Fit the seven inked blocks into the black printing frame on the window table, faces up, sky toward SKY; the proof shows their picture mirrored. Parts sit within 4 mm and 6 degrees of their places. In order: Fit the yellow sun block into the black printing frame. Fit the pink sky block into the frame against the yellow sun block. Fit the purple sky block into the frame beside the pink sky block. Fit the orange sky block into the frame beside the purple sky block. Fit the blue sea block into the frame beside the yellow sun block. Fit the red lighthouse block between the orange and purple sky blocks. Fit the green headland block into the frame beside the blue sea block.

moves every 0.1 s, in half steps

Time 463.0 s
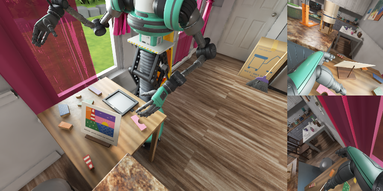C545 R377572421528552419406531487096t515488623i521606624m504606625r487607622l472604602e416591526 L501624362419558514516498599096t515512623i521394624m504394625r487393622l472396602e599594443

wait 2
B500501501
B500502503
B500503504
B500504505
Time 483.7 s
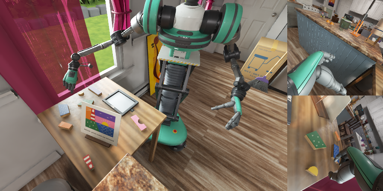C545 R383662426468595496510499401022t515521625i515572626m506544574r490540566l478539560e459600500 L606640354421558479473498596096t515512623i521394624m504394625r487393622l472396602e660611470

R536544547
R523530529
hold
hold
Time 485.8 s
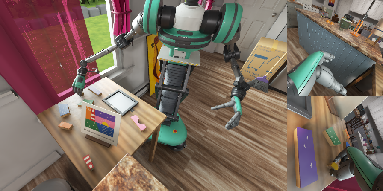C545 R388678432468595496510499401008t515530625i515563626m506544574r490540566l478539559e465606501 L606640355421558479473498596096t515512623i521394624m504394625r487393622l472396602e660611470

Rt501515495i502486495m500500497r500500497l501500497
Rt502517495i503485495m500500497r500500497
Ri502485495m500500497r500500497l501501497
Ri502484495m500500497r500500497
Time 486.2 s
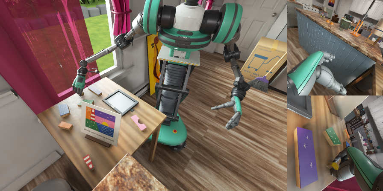C545 R388678432468595496510499401006t515531624i516562625m506544570r490540562l479540556e465606501 L606640355421558479473498596096t515512623i521394624m504394625r487393622l472396602e660611470

Rm500500497r500500497l500500498
Rm500500497r500500497l500500498
R500496500
R500488500m500500497r500501497l500501498
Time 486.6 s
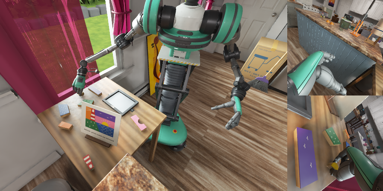C545 R388677432468595496510499401006t515531624i515561625m507544567r490540559l479540553e464606501 L606640355421558479473498596096t515512623i521394624m504394625r487393622l472396602e660611470

R500476500
R500462500m500500497l500501498e494482521
R515458497500506500500
R540460491500514500500m500501498r500501499l500501499
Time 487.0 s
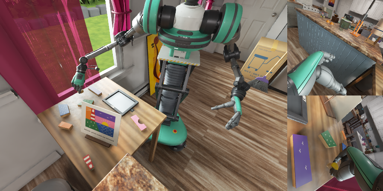C545 R390670431468595497507499400007t515531624i515561625m507544564r490541557l478541551e464603505 L606640355421558479473498596096t515512623i521394624m504394625r487393622l472396602e660611470

R567470487500520500500
R588480483500524500500
R599488482500524500500t501516495r499502499
R603494480498524499500e574536523
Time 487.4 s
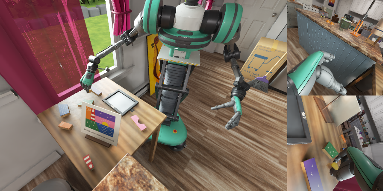C545 R409666428467594502491499400007t515531624i515561625m507545563r490543556l478542551e473604515 L606640355421558479473498596096t515512623i521394624m504394625r487393622l472396602e660611470

R602498479498524499500
R602498479500524500500
R600498481500524500500
R600500481500524500500
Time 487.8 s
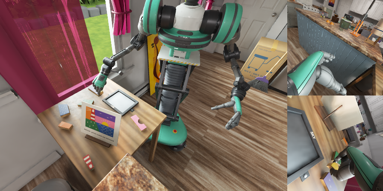C545 R430666424468595507473498404007t515531624i515561625m507545563r490543556l478542551e492614516 L606640355421558479473498596096t515512623i521394624m504394625r487393622l472396602e660611470

R600500481500524500500e589532485
R602500479500524500500e563514495
R600500481500524500500e539502503
R599502479500524500500e523500503
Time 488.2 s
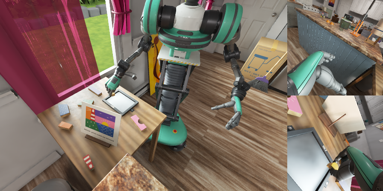C545 R452666420470595512456498410007t515531624i515561625m507545563r490543556l478542551e506618515 L606640355421558479473498596096t515512623i521394624m504394625r487393622l472396602e660611470

R600506481500524500500e514502498
R599510479500524500500e506504492
R585516484500524500500e503508484
R564522487500524500500e502512478
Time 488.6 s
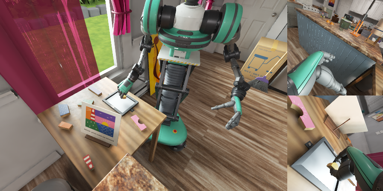C545 R471668416472594517441497419007t515531624i515561625m507545563r490543556l478542551e509618513 L606640355421558479473498596096t515512623i521394624m504394625r487393622l472396602e660611470

R539522493500518500500e502512481
R517510495500510500500e502506488
R503504500501502498500
hold
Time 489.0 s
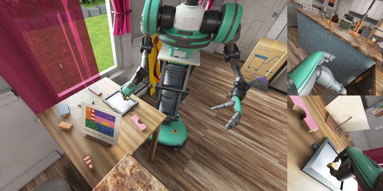C545 R475670416473594519436498423007t515531624i515561625m507545563r490543556l478542551e509620511 L606640355421558479473498596096t515512623i521394624m504394625r487393622l472396602e660611470

L500500500
R500504497500500497500
R501514493499500494500e486504492
R500522490501500493500e478504490
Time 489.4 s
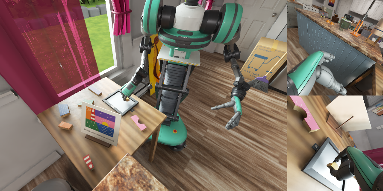C545 R475673415475595519436499423007t515531624i515561625m507545563r490543556l478542551e508620510 L606640355421558479473498596096t515512623i521394624m504394625r487393622l472396602e660611470

R499526494e477502494
R500522500e483498499
R500516500
hold
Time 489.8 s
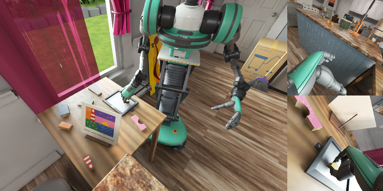C545 R475677414477595519436500423007t515531624i515561625m507545563r490543556l478542551e504620509 L606640355421558479473498596096t515512623i521394624m504394625r487393622l472396602e660611470

R500502500
hold
hold
R500500500
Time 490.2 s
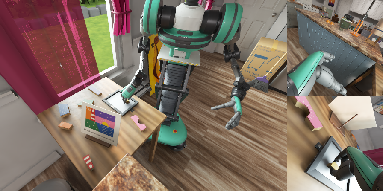C545 R475677414477595519436500423007t515531624i515561625m507545563r490543556l478542551e504620509 L606640355421558479473498596096t515512623i521394624m504394625r487393622l472396602e660611470

Rt501512496i502488496
Rt501504499i501496499
Rt500499500i500501500
Rt500499500i500501500
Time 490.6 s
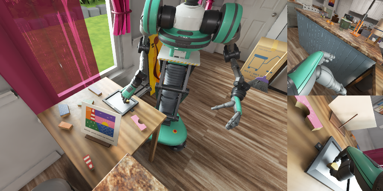C545 R475677414477595519436500423009t515530624i515563626m507545563r490543556l478542551e504620509 L606640355421558479473498596096t515512623i521394624m504394625r487393622l472396602e660611470

Rt500498500i500502500
Rt500498500i500502500
Rt500495500i499506500m500500502r500499501l500499501
Rt500493500i499508500m500501504r500499502l500500503
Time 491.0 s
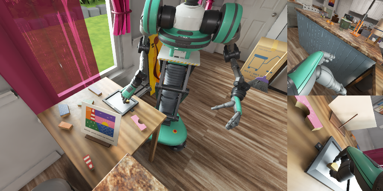C545 R475677414477595519436500423015t515526624i515567626m507545564r490542556l478542552e504620509 L606640355421558479473498596096t515512623i521394624m504394625r487393622l472396602e660611470

Rm500500505r500498506l500499504
Ri500504500m500500506r500499504l501498506
Rm499499505r500499507
Rl501500502
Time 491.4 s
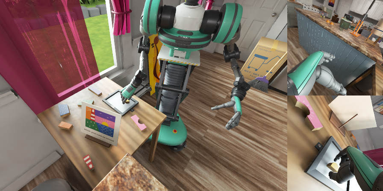C545 R475677414477595519436500423022t515522624i515573626m506545571r490541563l478540558e504620509 L606640355421558479473498596096t515512623i521394624m504394625r487393622l472396602e660611470

Rm500500502r500499503l500500502
Rm500500502r500500502
hold
Rl501499501
Rm500499501
R500494500t500497500i500502500
R500472500t500491500i500508500m500499501
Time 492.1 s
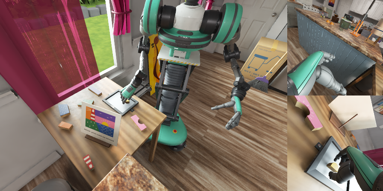C545 R475676414477595519436500423023t515521624i515574626m506544574r490540566l479539560e504620509 L606640355421558479473498596096t515512623i521394624m504394625r487393622l472396602e660611470

R503448497498502499500i500508500m500500501
R509444479489506488500
R518454458481510479500e491510480
R529470436476512473500e483516463
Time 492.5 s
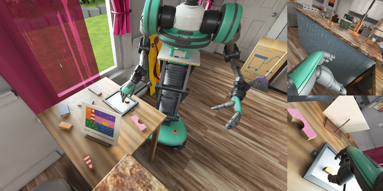C545 R477666410485598513433500425035t514513624i515581626m506544574r490540566l479539560e504621507 L606640355421558479473498596096t515512623i521394624m504394625r487393622l472396602e660611470

R537484419473512473500e480518451
R540492412473512473500e488518444
R541494410473512476500e485516445
R541498410473512476500e491514447
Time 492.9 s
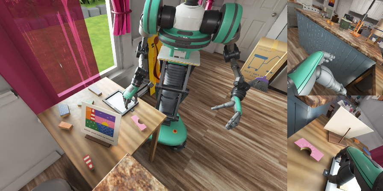C545 R486664391504600494427499432035t514512624i515581626m506544574r490540566l479539560e501625496 L606640355421558479473498596096t515512623i521394624m504394625r487393622l472396602e660611470

R539504416470512476500e492510455
R531516435470512476500e492504478
R521524458472510477500e501502498
R509518482481506485500
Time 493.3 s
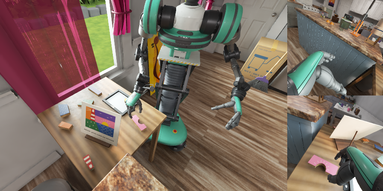C545 R494667376519595474421499438035t515512624i515581626m506544574r490540566l479539560e500626490 L606640354421558479473498596096t515512623i521394624m504394625r487393622l472396602e660611470

R503508497
hold
R500500500
R500502500
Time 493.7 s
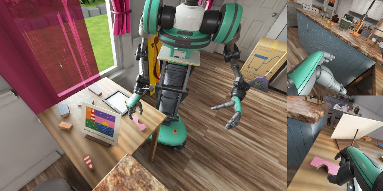C545 R494668376521593470420499439035t515512624i515581626m506544574r490540566l479539560e501627491 L606640355421558479473498596096t515512623i521394624m504394625r487393622l472396602e660611470

R498516499499500502500
R496532499
R496540499
R497538500
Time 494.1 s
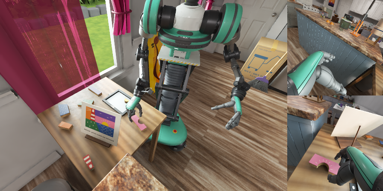C545 R493674375521593470421498439035t515512624i515581626m506544574r490540566l479539560e501627491 L606640355421558479473498596096t515512623i521394624m504394625r487393622l472396602e660611470

R500526500e495498496
R500514500502502501500e487498497
hold
R500500500500500500500
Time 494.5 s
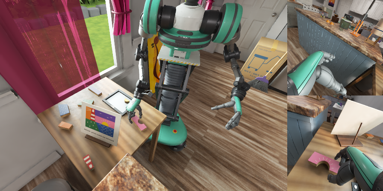C545 R493677375520593470420498440035t515512624i515581626m506544574r490540566l479539560e500626490 L606640355421558479473498596096t515512623i521394624m504394625r487393622l472396602e660611470

hold
hold
R500500500t500504500i500497500
Rt500509500i500492500
Rt500512500i500488500
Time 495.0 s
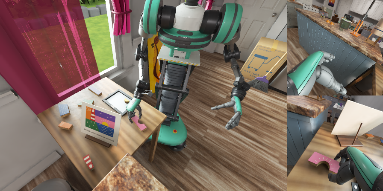C545 R493677375520593470420498440027t515518624i515576626m506544574r490540566l479539560e500626490 L606640355421558479473498596096t515512623i521394624m504394625r487393622l472396602e660611470

Rt500502500i500497500
Rt501507499i501492499m500500498r500500498l500500499
Rt501513498i501487497m500500497r500500497l501500497
Rt502518496i502482495m500500497
Ri502484496m500500497r500500497l501501497
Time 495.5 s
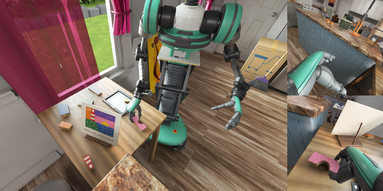C545 R493677375520593470420498440020t515522624i515571625m506544572r490540564l479539557e500626490 L606640355421558479473498596096t515512623i521394624m504394625r487393622l472396602e660611470

Rt501518496i502483496m500500497r500500497l501500497
Rm500500497l500500498
Rm500500497r500500497l500500498
R500498500m500500497l500500498
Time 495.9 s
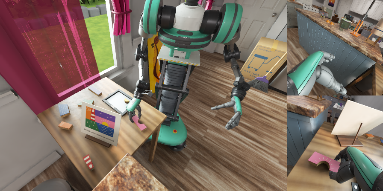C545 R493677375520593470420498440020t515523624i515571625m506544568r490540561l479539555e500626490 L606640355421558479473498596096t515512623i521394624m504394625r487393622l472396602e660611470

R500492500
R500482500m500500497r500501497l500501498
R499468502
R497458503
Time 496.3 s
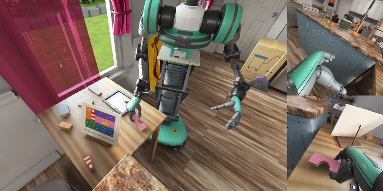C545 R493674375520593470420498440020t514523624i515571625m506544564r490541557l478540552e500626490 L606640355421558479473498596096t515512623i521394624m504394625r487393622l472396602e660611470

R488456518500496500500m500501498r500501499l500501499
R473460537500492500500
R458470559500490500500
R449480570500490500500r499501499l500501500e442458572
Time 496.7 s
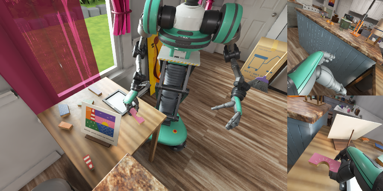C545 R488666382521593471423498436020t514523624i515571625m506545563r490542556l478541551e494623498 L606640354421558479473498596096t515512623i521394624m504394625r487393622l472396602e660611470

R444488576500490500500e440448578
R443494577500490500500e446440577
R445498579501488498500e453434575
R446496577501488498500e456426570
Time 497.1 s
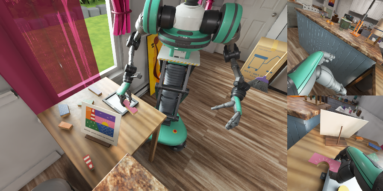C545 R477664399524593473428498430020t514523624i515571625m506545563r489542556l478542551e482611514 L606640355421558479473498596096t515512623i521394624m504394625r487393622l472396602e660611470

R444500576500490500500e460422563
R447506573500490500500
R456518557500490500500
R471524539500492500500
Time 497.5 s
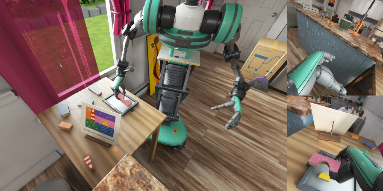C545 R466665414526593475434498425020t514523624i515571625m506545562r489542556l478542551e474595525 L606640355421558479473498596096t515512623i521394624m504394625r487393622l472396602e660611470

R485518519500494500500
hold
hold
hold
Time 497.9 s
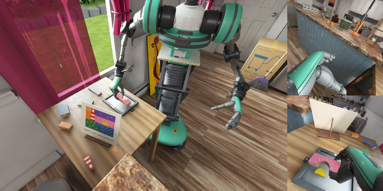C545 R464668416527593476436498423020t514523624i515571625m506545562r489542556l478542551e473593526 L606640355421558479473498596096t515512623i521394624m504394625r487393622l472396602e660611470

R502504501497502495500
R502510501493502489500
R499514502495502491500
R500518500498500496500
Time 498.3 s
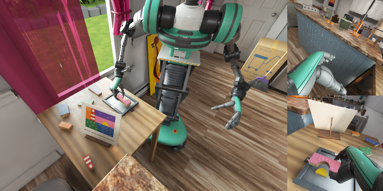C545 R464669416531591472435499424020t514523624i515571625m506545562r489542556l478542551e472592526 L606640355421558479473498596096t515512623i521394624m504394625r487393622l472396602e660611470

R500524500
R502528501
R505522504
R507514508
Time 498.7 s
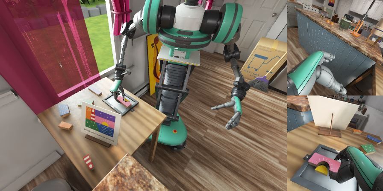C545 R465675417532591472435500424020t514523624i515571625m506545562r489542556l478542551e473595525 L606640355421558479473498596096t515512623i521394624m504394625r487393622l472396602e660611470

R510510510
R511508512
R507504508
hold
